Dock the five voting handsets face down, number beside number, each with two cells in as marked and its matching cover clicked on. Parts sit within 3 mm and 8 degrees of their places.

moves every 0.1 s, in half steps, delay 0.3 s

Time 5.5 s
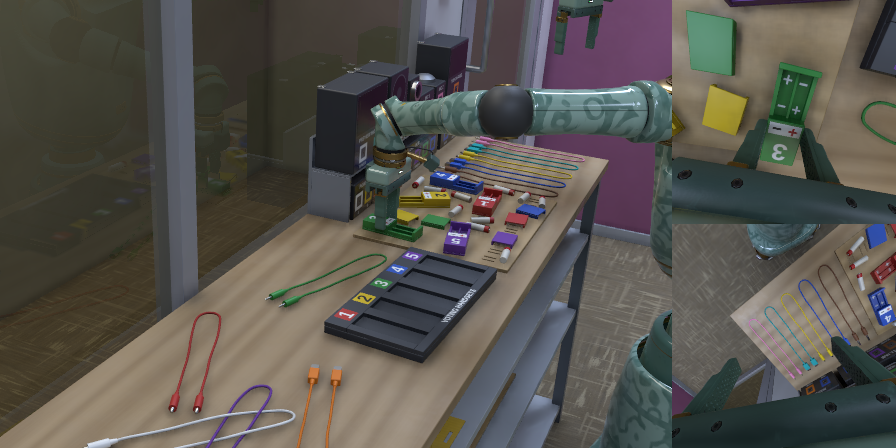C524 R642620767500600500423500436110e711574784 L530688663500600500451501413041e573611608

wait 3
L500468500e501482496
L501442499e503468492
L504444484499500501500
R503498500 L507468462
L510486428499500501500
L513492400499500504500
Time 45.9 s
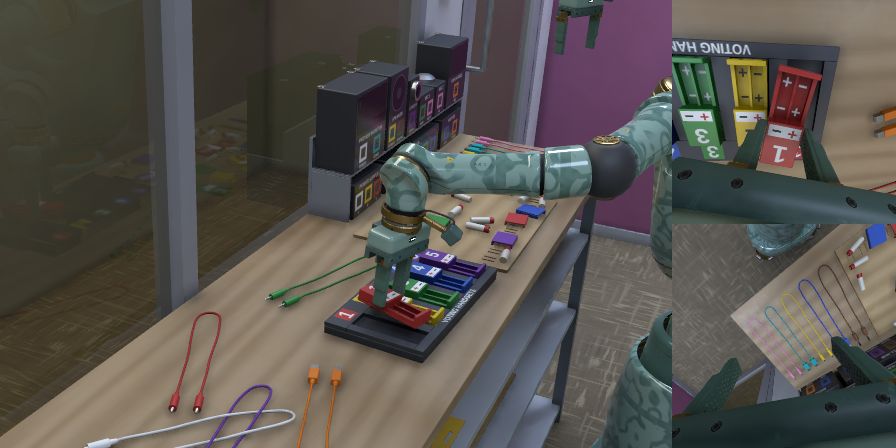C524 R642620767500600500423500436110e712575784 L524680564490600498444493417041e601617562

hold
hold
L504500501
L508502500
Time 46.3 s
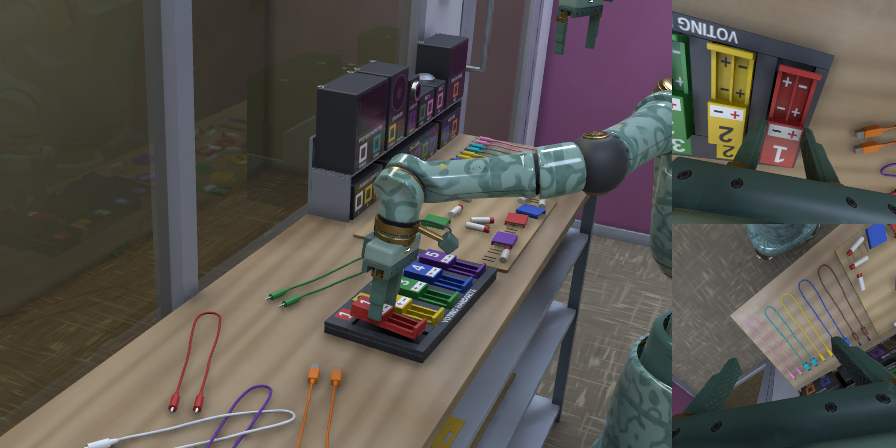C524 R642620767500600500423500436110e712575784 L522682561490599496452491413041e600617563

L507504499
L503504500
L504504501
L507504501501500499500
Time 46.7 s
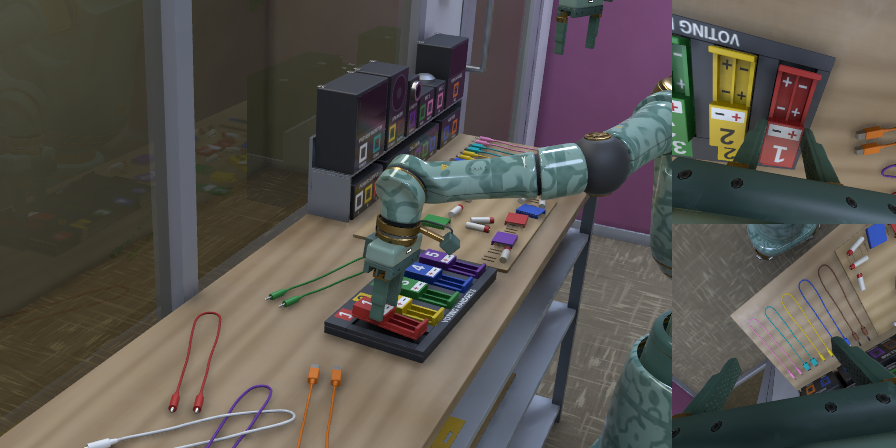C524 R642620767500600500423500436110e712575784 L523683561490599496452491413041e601617562

L507506501507500493500
L503508500510500487500
L501510501507500484500
L500512503501500487500
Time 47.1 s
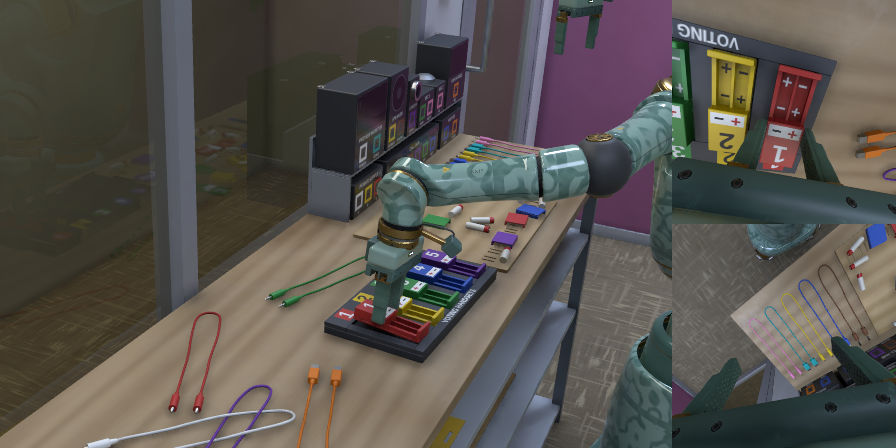C524 R642620767500600500423500436110e711574784 L524684561491600497452493413041e600617562

L499510501500500492500
L499506501
L499502501
hold
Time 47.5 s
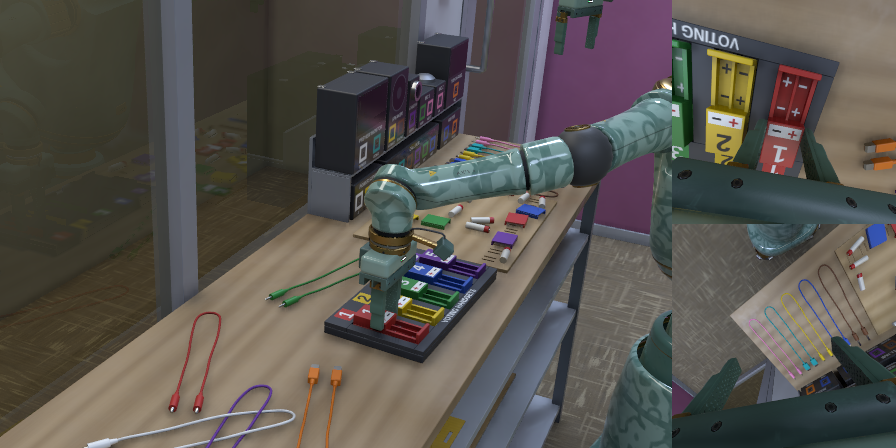C524 R642620767500600500423500436110e711575784 L523686561500600500452500412041e594615568

hold
hold
L501500501500500500512
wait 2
L500498500
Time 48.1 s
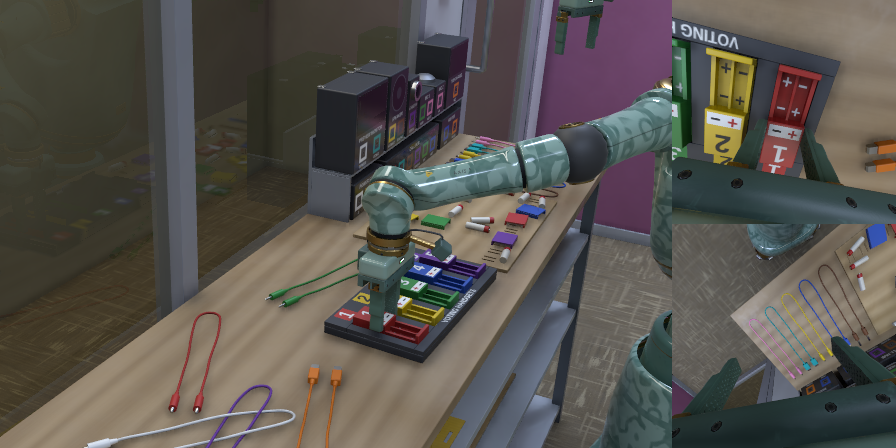C524 R642620767500600500423500436110e712575784 L523686561500600500452500413041e594615569

hold
hold
hold
L501480499
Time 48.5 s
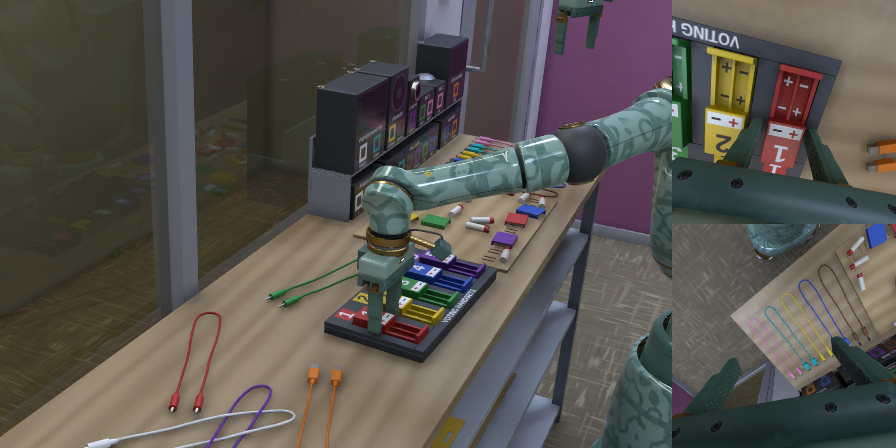C524 R642620767500600500423500436110e712575784 L523686561500600500452500413053e593615569

L504464501
L511466514500506500500
L524482530500516500500
L544494552501528499500
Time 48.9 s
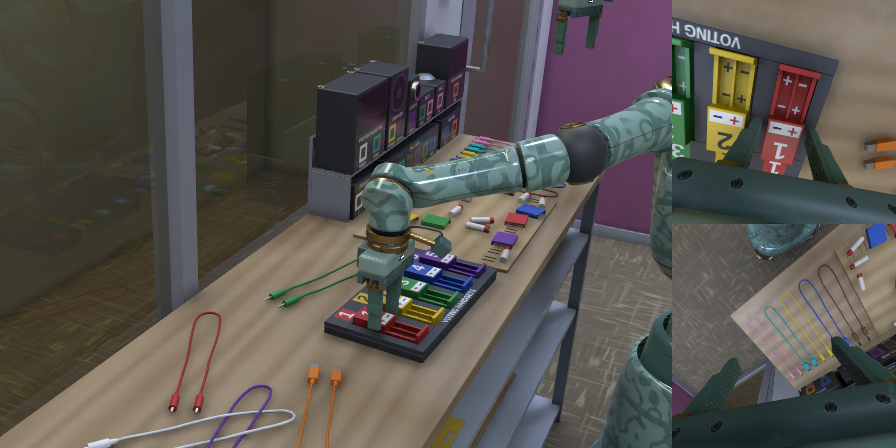C524 R642620767500600500423500436110e712575784 L523683561500600500452500413053e595615568

L563496575503540500473
L576498591501548501500
L583498598500552500500
L585500599501552499500e538514479
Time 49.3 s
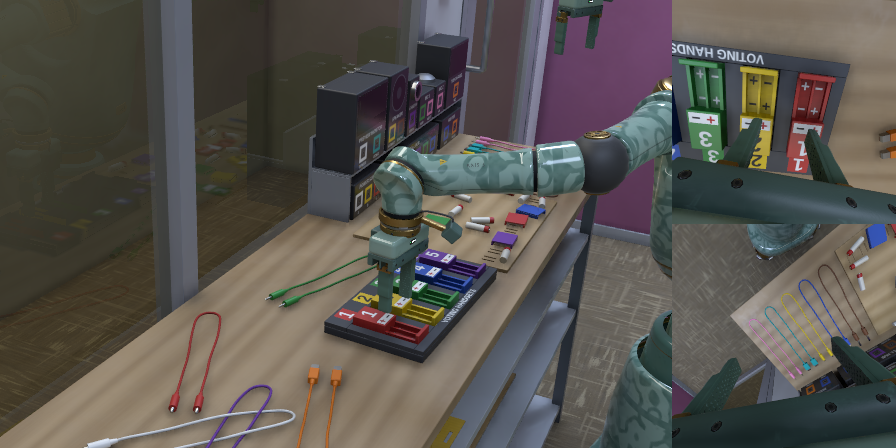C524 R642620767500600500423500436110e711575784 L531681571500600500436500423042e603618560

L586500601503552497500e530514485
L586500601503552497500e517508492
L586500601500554497500e506502497
L586500601500554497500e496498501
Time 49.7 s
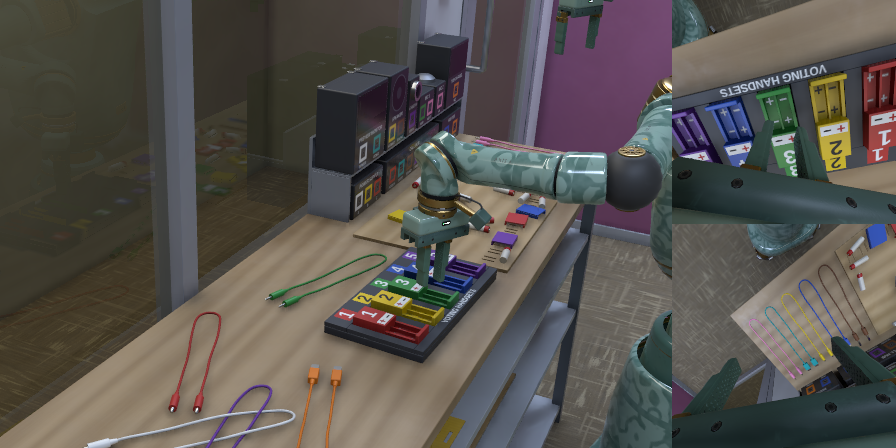C524 R642620767500600500423500436110e711574784 L551680593499600500411499455026e612621555

L586500601503554497500e484492507
L586500601503552497500e475490514
L585500599503552497500e460488523
L582504594501550499500e450484532
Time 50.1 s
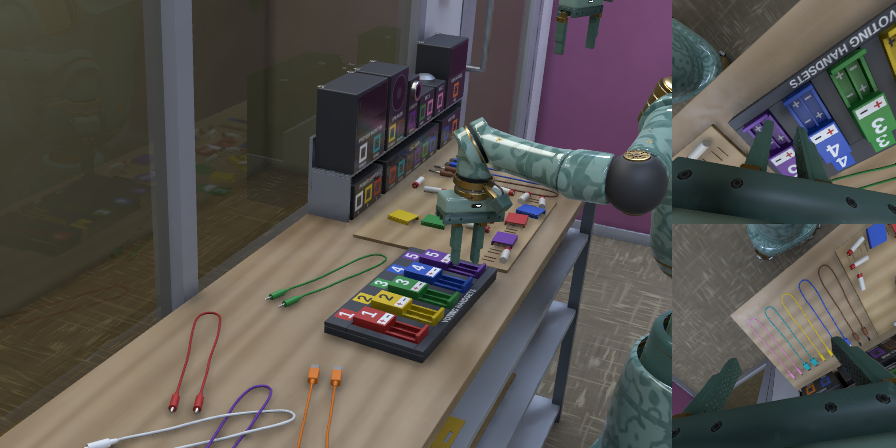C524 R642620767500600500423500436110e711574784 L568680614499600500400499491026e612620555

L576512585500546497500
L556518565500536497500
L537522540501522496500
L518516518503510497500
